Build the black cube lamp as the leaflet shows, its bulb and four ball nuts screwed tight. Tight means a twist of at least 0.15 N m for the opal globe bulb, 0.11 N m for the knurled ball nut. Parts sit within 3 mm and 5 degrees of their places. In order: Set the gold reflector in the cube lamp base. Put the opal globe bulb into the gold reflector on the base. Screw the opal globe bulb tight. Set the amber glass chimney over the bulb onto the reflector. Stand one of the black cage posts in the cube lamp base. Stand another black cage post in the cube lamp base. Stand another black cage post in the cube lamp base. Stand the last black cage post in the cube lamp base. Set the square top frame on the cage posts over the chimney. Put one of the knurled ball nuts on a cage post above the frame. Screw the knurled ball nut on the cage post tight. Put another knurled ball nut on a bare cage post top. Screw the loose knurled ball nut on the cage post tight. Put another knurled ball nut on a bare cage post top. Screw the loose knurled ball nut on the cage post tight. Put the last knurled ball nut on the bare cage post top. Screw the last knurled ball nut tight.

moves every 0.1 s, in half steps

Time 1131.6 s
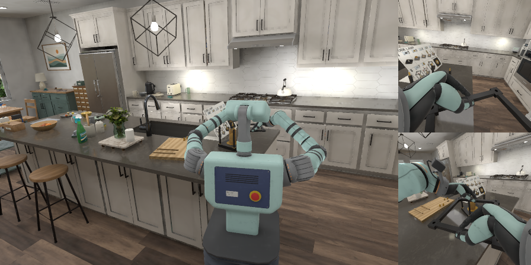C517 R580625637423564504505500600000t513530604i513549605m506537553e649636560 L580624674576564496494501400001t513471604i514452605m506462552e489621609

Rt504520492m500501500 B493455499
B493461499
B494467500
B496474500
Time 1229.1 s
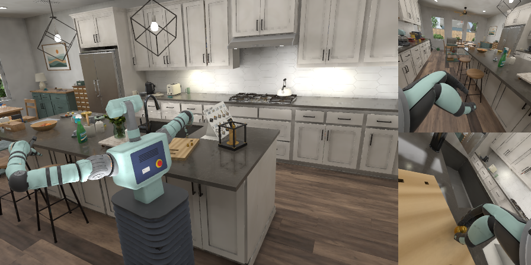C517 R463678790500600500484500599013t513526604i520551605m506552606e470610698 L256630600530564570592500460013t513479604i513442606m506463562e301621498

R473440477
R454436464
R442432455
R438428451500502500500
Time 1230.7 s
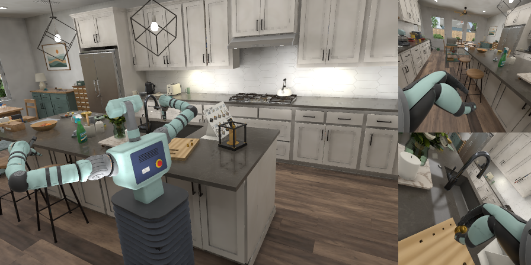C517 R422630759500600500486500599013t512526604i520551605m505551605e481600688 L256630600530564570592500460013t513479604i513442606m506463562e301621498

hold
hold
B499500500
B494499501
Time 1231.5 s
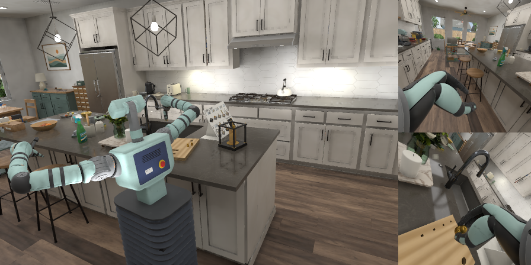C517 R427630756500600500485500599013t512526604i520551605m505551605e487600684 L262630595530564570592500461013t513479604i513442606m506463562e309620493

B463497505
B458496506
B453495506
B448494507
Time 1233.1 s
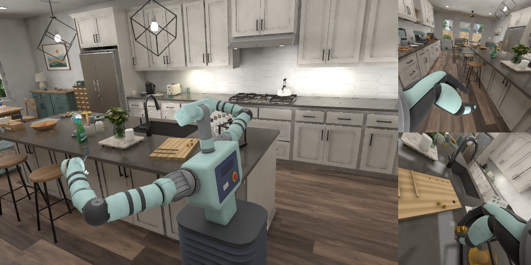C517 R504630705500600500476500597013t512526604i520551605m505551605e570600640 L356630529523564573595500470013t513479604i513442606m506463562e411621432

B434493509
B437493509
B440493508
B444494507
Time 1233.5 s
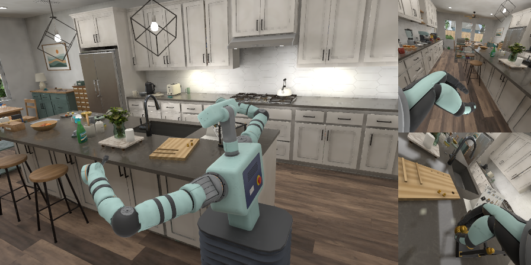C517 R525630693500600500474500596013t512526604i520551605m505551605e592600630 L381630513521564574596500472013t513479604i513442606m506463562e439621418

B448495507
B453495506
B459496505
B464496505
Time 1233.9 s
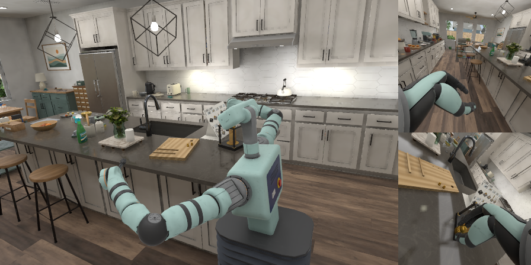C517 R541630685500600500472500596013t512526604i520551605m505551605e609600623 L401630502520564574597501474013t513479604i513442606m506463562e460621408

B470497504
B476498503
B482498502
B488498502
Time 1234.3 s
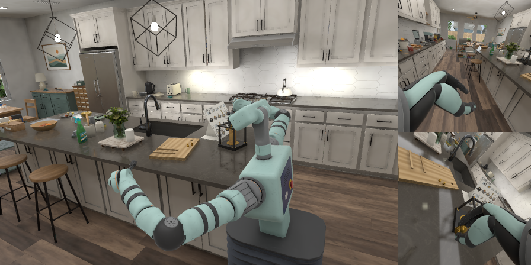C517 R550630680500600500471500596013t512526604i520551605m505551605e618600619 L411630496519564574597501475013t513479604i513442606m506463562e471621403

hold
B499496500
B501488499
B501479499
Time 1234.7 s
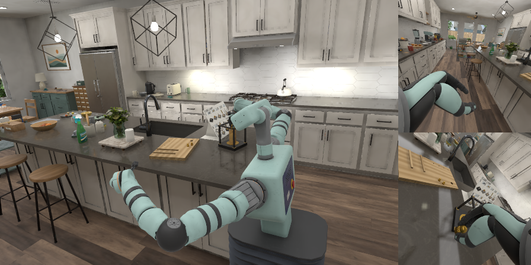C517 R551629681501600500471500596013t512526604i520551605m505551605e621600621 L412631497519564574597500475013t513479604i513442606m506463562e474621405

B502469499
B502459499
B502451498
B503445498
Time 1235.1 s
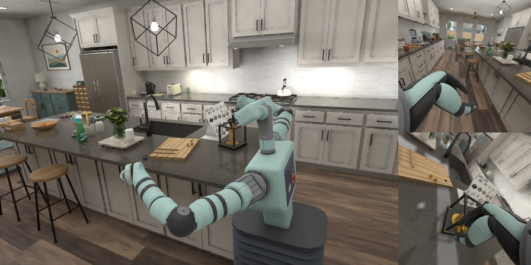C517 R559630697500600500471500596013t512526604i520551605m505551605e628600636 L420630514519564574597500475013t513479604i513442606m506463562e481621420

B503440498
B503436497
B504433497
B504432497
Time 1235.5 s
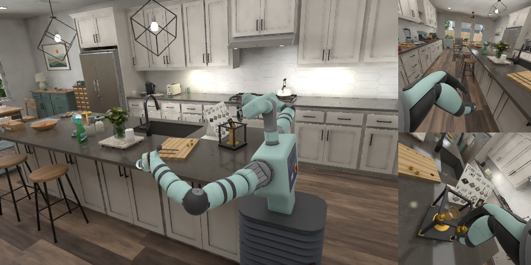C517 R572630723500600500472500596013t512526604i520551605m505551605e641600661 L431630540520564574597500474013t513479604i513442606m506463562e492621446

B503433498
B503435498
B503439497
B503444497
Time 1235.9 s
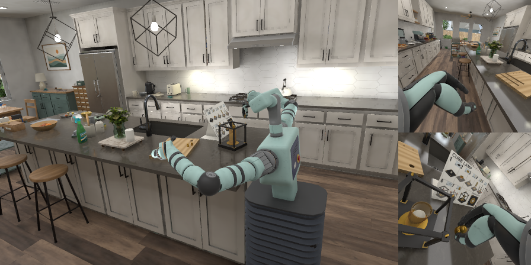C517 R587630750500600500473500596013t512526604i520551605m505551605e654600686 L444630568520565574596500473013t513479604i513442606m506463562e503621473

B502450498
B502458499
B502467499
Rt501509498i499495498m500494498 B501476499
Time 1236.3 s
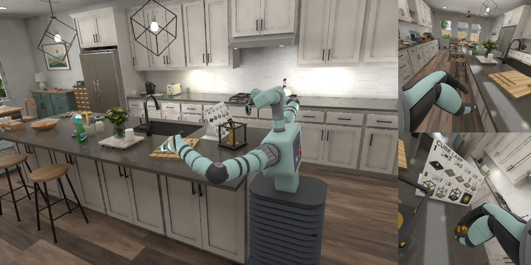C517 R596630767500600500473500596013t512526604i520551605m505551605e663600703 L452630586520565574596500473013t513479604i513442606m506463562e511621490

B500485499
hold
hold
hold
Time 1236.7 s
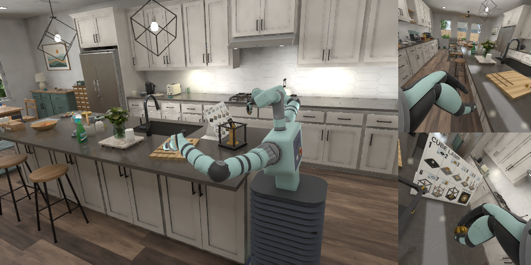C517 R598630769500600500473500596013t512526604i520550605m505551605e665600706 L454630589521564574596500473013t513479604i513442606m506463562e513621494

hold
hold
Rt501508498i500497499m500496498
hold
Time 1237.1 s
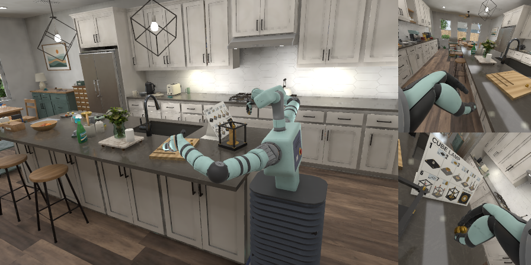C517 R597630769500600500473500596013t512526604i520550605m505551605e665600706 L454630589521564574596500473013t513479604i513442606m506463562e512621494

hold
hold
R486496491500494500500
R471496487500488500500
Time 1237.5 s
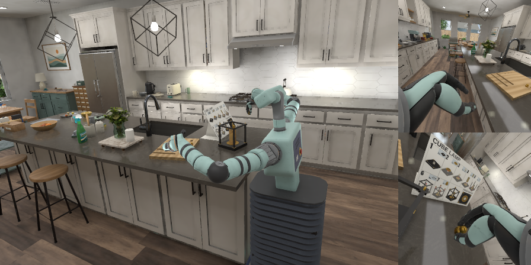C517 R596630769500600500471500596013t512526604i520550605m505551605e664600706 L454630589521564574596500473013t513479604i513442606m506463562e513621494

R451496482500482500500
R435498477500476500500
R419498470500470500500
R407496466500466502500
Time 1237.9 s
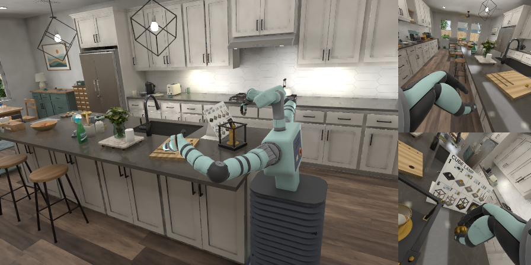C517 R582630764501600500455501589013t512526604i520550605m505551605e658601710 L454630589521564574596500473013t513479604i513442606m506463562e512621494

R402496464500464502500
R402498464500462500500
R402500464500462500500
R402500464500462502500
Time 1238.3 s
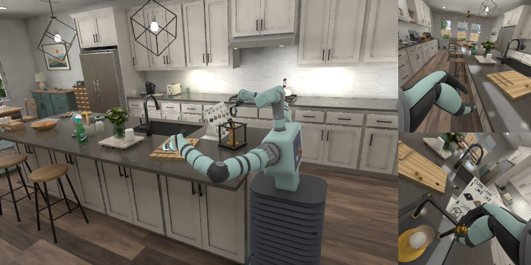C517 R560630757501600500432501573013t512526604i520551605m505551605e644601715 L454630589521564574596500473013t513479604i513442606m506463562e513621494

R404502464500462502500
R407504466502464502500
R417502468502468502500e432504507
R433504473500474502500e440502503
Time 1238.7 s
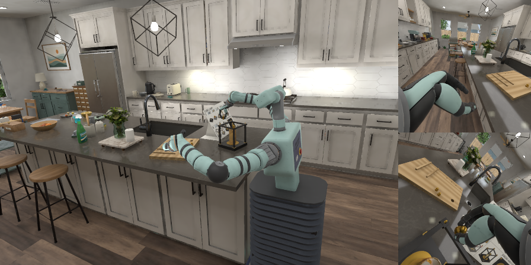C517 R539632749501600500415501552013t512526604i520551605m505551605e629603718 L454630589521564574596500473013t513479604i513442606m506463562e513621494

R459514484500484502500
R484522491
R498512498
R502502500
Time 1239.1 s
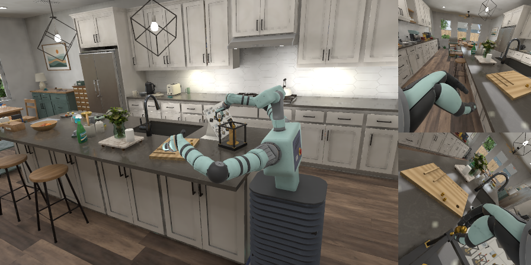C517 R533635747501600500411501546013t512526604i520551605m505551605e625604718 L454630589521564574596500473013t513479604i513442606m506463562e513620493

hold
hold
hold
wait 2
R504496498
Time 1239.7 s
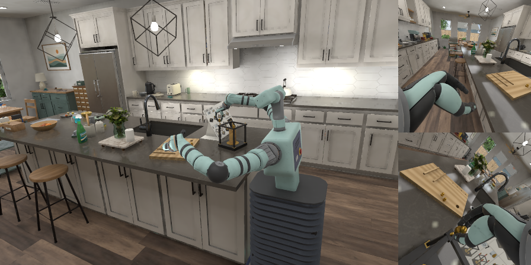C517 R533635747500600500411500546013t512526604i520551605m505551605e624604718 L454630589521564574596500473013t513479604i513442606m506463562e513621493

Rt501509498
R502500500
R500506500
R500508500
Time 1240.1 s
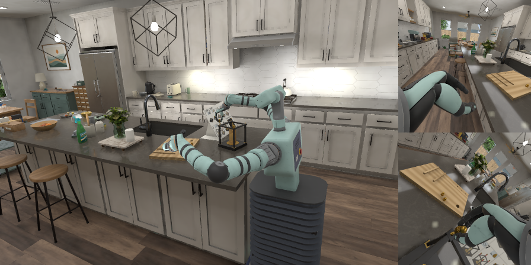C517 R533637747500600500411500546013t512526604i520551605m505551605e625605718 L454630589521564574596500473013t513479604i513442606m506463562e513621493

R500508500t501507498
R502506498
R502506498t501506498
R502506498i499497500m500496499
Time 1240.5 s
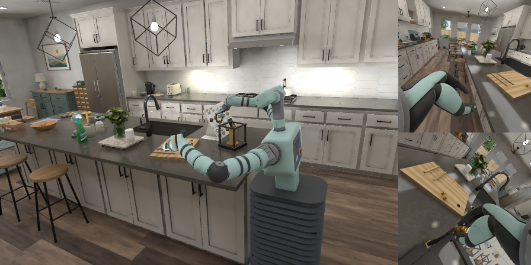C517 R533639747500600500411500546013t513526604i520551605m505551605e625605719 L454630589521564574596500473013t513479604i513442606m506463562e513621493

R502508498t501507498
R502508500t501509498i499496499m500495498
R502506500t501508498m500496498
R502506498t500506499i499497499
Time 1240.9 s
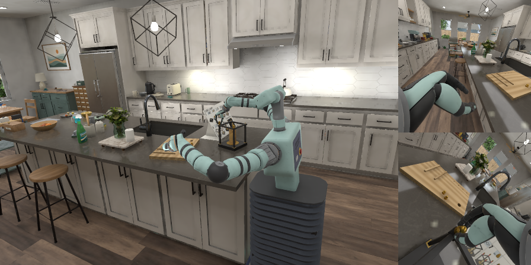C517 R533641747500600500411500546013t513526604i520551605m505551605e625606719 L454630589521564574596500473013t513479604i513442606m506463562e513621493

R502506498t500505499i499498499m500497499
hold
R504500498t500505499i500499499m500498499
hold
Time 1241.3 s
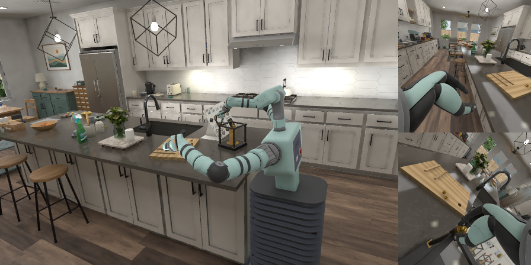C517 R533642747500600500411500546014t513525604i520551605m505551605e625606719 L454630589521564574596500473013t513479604i513442606m506463562e513621493

Rt500506499i500498500
Rt500508498i499497500m500496499
R502498500500510500500t500509497i499496499m500495498
R502498500500526500500t500507498m500496499
R502500498500554500500t500505499i500497499
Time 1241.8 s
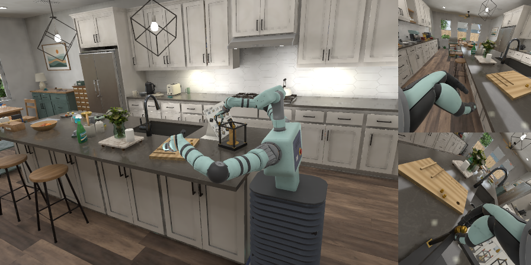C517 R533642747500600500416500554013t512526604i520551605m505551605e625606719 L454630589521564574596500473013t513479604i513442606m506463562e513621494

R502500498500580500500t501505499m500497499
R500500498500592500500i500498500
R500500498500596500500t502505499
R500500498500596498500t502504499e427478481
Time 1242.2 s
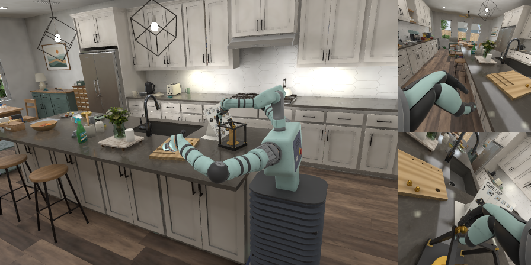C517 R533642747500600499466501594013t512526604i520551605m505551605e616603717 L454630588521564574596500473013t513479604i513442606m506463562e513621494

R500500500500596498500i499499499m500498499
R502498500502596498500t502502499
R502500498502596498500m500499500
R502500498500594498500t502506499m500498500
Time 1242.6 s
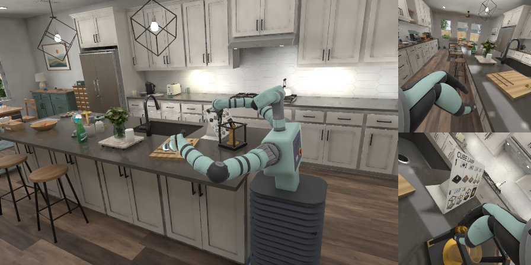C517 R533642747500600500537500593014t512525604i520551605m505551605e599598711 L454630589521564574596500473013t513479604i513442606m506463562e513621494

R502498498500590500500t501506499i500498500m500498499
R500496498502562500500t500502500i500499500m500499500
R502496498502528498500t500499500i500501500m500500499
R504498498500500500500t500498500m500501500
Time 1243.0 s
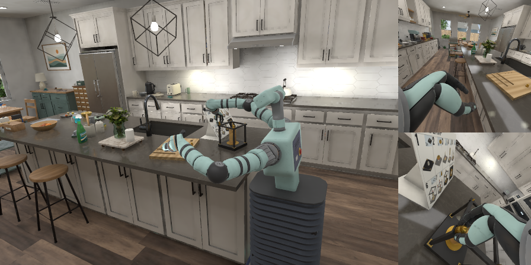C517 R532642747500600500574500567015t512525604i520552605m505552605e585598703 L453630589521564574596500473013t513479604i513442606m506463562e513620493

R506498500500478500500t500497500i500502500m500502500
R506498500500442500500t500497500i500503500m500503500
R504498500500410500500t500497500i500503500m500503500
R504496500500398500500i500503500m500504500
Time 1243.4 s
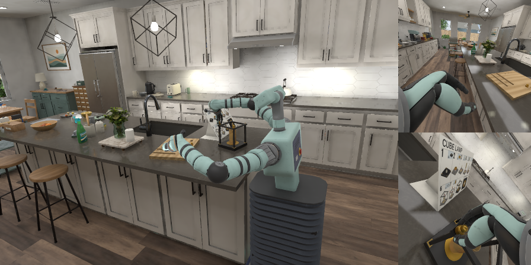C517 R533642747501600500542499591021t512522604i520555605m505555605e597598710 L454630588521564574596500473013t513479604i513442606m506463562e513620493

R504496500500396502500i500503500
R504496500498394502500
R504496500498394500500
R504498500500394500500e569518515
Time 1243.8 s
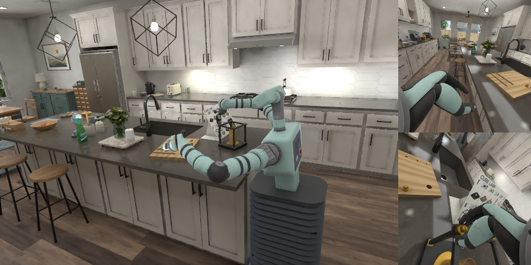C517 R533642747501600500465500594025t512521604i520557605m505558605e616603717 L454630589521564574596500473013t513479604i513442606m506463562e513621493

R502498500500394502500
R502496500498394502500
R504496502498394502500
R502498502498396502500
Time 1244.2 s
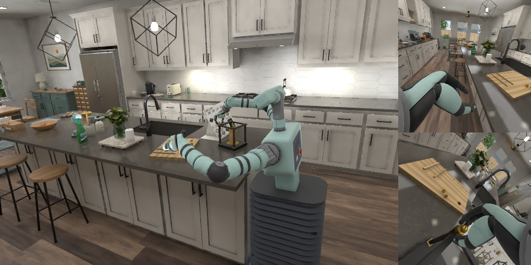C517 R533642747502600501408501540025t512521604i520558605m505558605e625607719 L454630589521564574596500473013t513479604i513442606m506463562e513621494

R500498502498396502500t501503500i500498500m500497500
R502498502498394502500t501505500i500496500m500495500
R502498500498400502500t500505500i500496500m500495500
R500500496500432502500t500502500i500498500m500499500
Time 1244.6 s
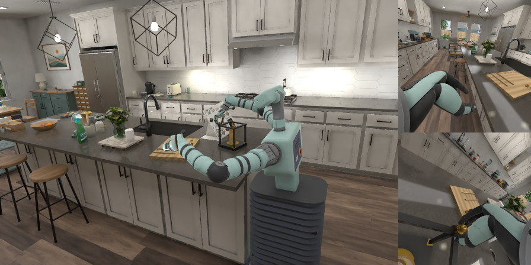C517 R533642748500600500407500464017t513525604i520555605m505554605e612613719 L454630589521564574596500473013t513479604i513442606m506463562e513621494

R500500496500468500500t500504499i500498499m500498499
R504496496500500498500t501508498i499496499m500496499
R504496496500524500500t501512497i499495499m500494498
R504496498500556500500i499495499
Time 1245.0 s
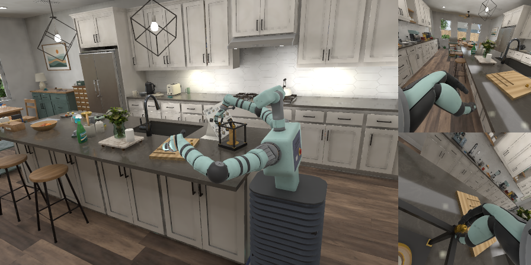C517 R533642747500600500409500458013t512527604i520553605m505552605e611614719 L454630589521564574596500473013t513479604i513442606m506463562e513620493

R504496498500584500500i499494498
R504496498500596502500i499493498m499495498
R502496496500598502500
R500496496498598502500i499494499
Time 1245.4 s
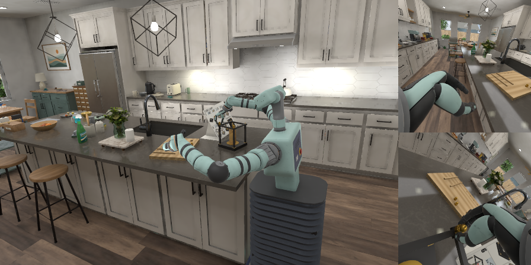C517 R533642747501600500403501525012t512527604i520553605m505551605e624609719 L454630589521564574596500473013t513479604i513442606m506463562e513621493

R500496498500598502500
R500496498500598500500
R500496498500598500500t502508498i499495499m500497499
R500496498500600500500t502507498i500496499
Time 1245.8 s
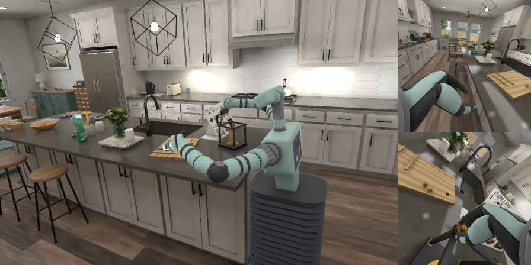C517 R533642747500600499445501583012t512527604i520553605m505551605e620605718 L454630589521564574596500473013t513479604i513442606m506463562e513621494

R500498498502600500500t502506498m501498499
R500498500502598500500t502505499i500497499
R500498500502598498500t502504499i499498499m500499500
R500498500500600498500t502505499e400474457
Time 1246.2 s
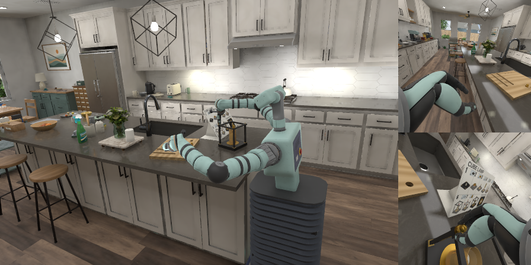C517 R533642747499600499515501599013t512526604i520552605m505551605e605601714 L454630589521564574596500473013t513479604i513442606m506463562e513621494

R500496498500594498500t502504499
R500496498502564498500t501501500i500499500m500499500
R502496500502532498500t500499500i501500500m501500499
R504496500502514500500t500499500i501501500m501501499
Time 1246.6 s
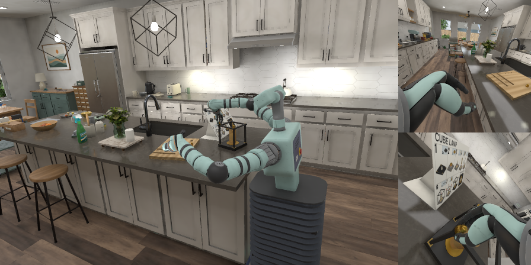C517 R532642747500600500560500580015t512525604i520553605m505552605e591598707 L453630588521564574596500473013t513479604i513442606m506463562e513620493

Rt500498500i500502500m500502500
Rt501498500i500503500m500503500
Rt501496500i500504500m500504500
hold
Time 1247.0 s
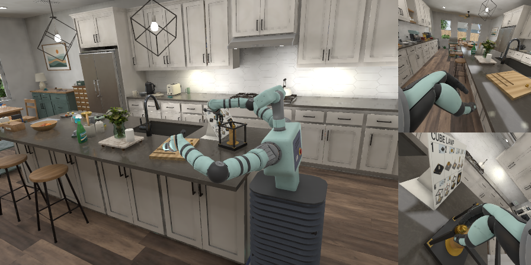C517 R533642747500600500561500579021t512523604i521556605m506555605e590598706 L454630589521564574596500473013t513479604i513442606m506463562e513620493

hold
R504498500m500501500
R506498502
Ri499500500
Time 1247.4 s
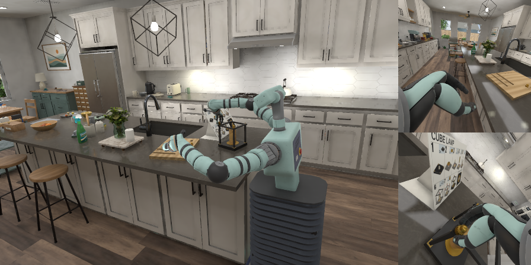C517 R533642747500600500561500579025t512521604i521558605m506557605e591598706 L454630589521564574596500473013t513479604i513442606m506463562e513620493

Rm500501500
hold
hold
R502498498500488500500
R504498498500472500500
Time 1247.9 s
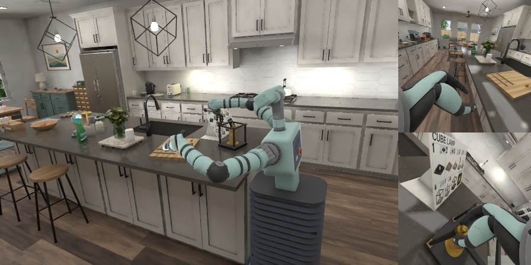C517 R533642747500600500559500581025t512521604i520558605m506558605e592598707 L454630589521564574596500473013t513479604i513442606m506463562e513620493

R506498500500444500500
R504498500500418500500
R504496500500406500500
R504496500500402502500
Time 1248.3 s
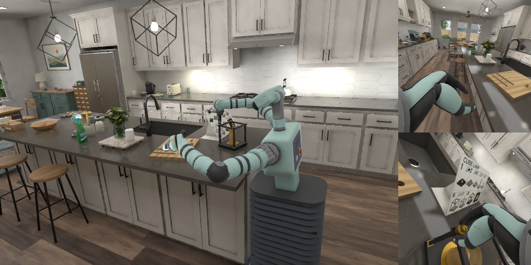C517 R533642747501600500508500600025t512521604i520558605m506558605e606600714 L454630589521564574596500473013t513479604i513442606m506463562e513620493

R504496500500402502500
R504496500500402500500
R502496500498402500500
R502498500498402502500
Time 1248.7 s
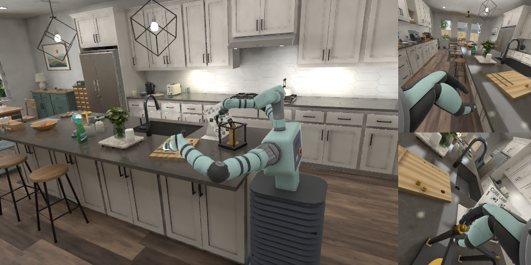C517 R533642747501600500438501579025t512521604i520558605m506558605e621605718 L454630589521564574596500473013t513479604i513442606m506463562e513620493

R502498500500402502500
R504496500500402502500
R502496500498402502500
R500498500498404500500t500503500i500498500m500498500
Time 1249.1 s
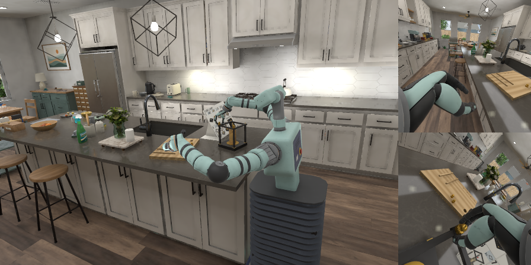C517 R533642747501600501401501516025t512521604i520558605m506558605e624610720 L454630589521564574596500473013t513479604i513442606m506463562e513620493

R500498500498404500500t500505500i500495500m500496500
R502498500498408502500
R502498498500436502500t500504500i500496500m500496500
R502498496500470500500t500501499i500499499m499500500
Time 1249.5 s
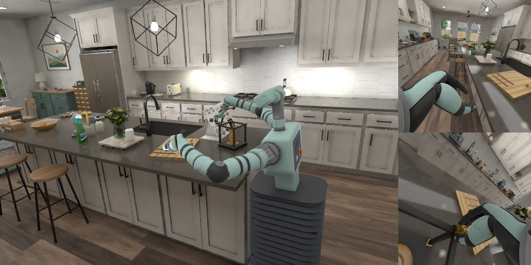C517 R533642748499600500411499455017t512525605i520554605m506554605e610615718 L453630589521564574596500473013t513479604i513442606m506463562e513620494

R504498496500498498500t501506498i500497499m499498499
R504498498500522498500t501511497i499495499m500497499
R504496498500556500500t501509498
R502496498500584500500i499494498
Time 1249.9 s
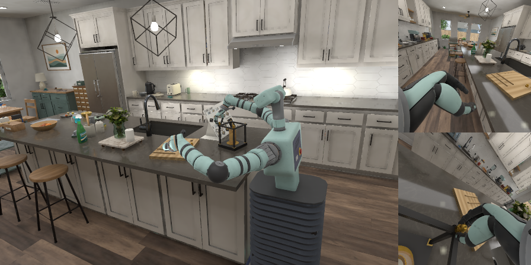C517 R533642748501600500404501471013t512528604i520554606m505553604e615614719 L454630589521564574596500473013t513479604i513442606m506463562e513620493

R502496498500596500500t502508498i499493498m500497499
R502496496500598502500
R502496496500598502500t503510497i499493498m499496498
R500498498500598502500
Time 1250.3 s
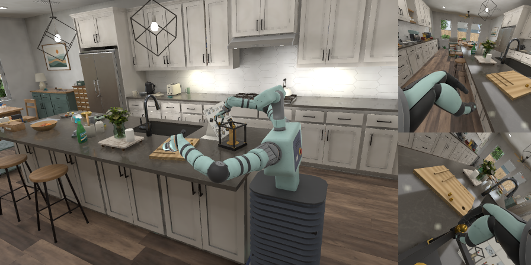C517 R533643747501600500409501542012t512528604i520553605m505552604e625609719 L454630589521564574596500473013t513479604i513442606m506463562e513620493

R500498498500598502500
R500496498500598500500
R500496500502600500500
R500498500502600500500
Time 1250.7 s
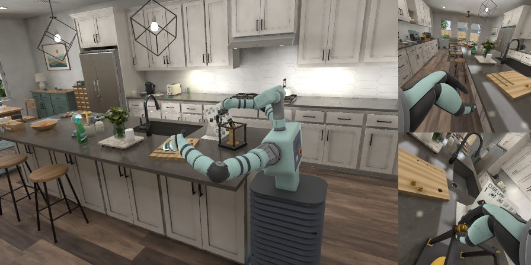C517 R533643747500600499461501592012t512528604i520553605m505551604e617605718 L454630589521564574596500473013t513479604i513442606m506463562e513620494

R500498498500600500500
R500498498500598498500e407474468
R502498500502598496500
R502496500502594498500t502507498i499494499m500498500
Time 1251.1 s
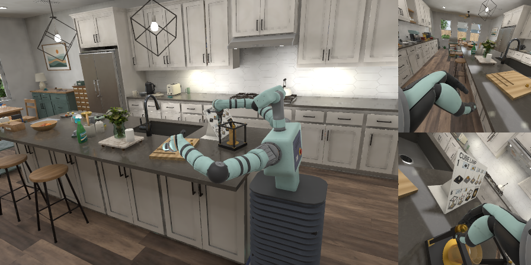C517 R533643747500600499534501594012t512528604i520553605m505551603e600600712 L454630588521564574596500473013t513479604i513442606m506463562e513621494

R500496500502564500500t501503500i500498500m500499500
R502496500502530500500t500499500i500501500m500501500
R506498500502502498500i500502500
R504498500500478498500t501499500i500503500m500502500
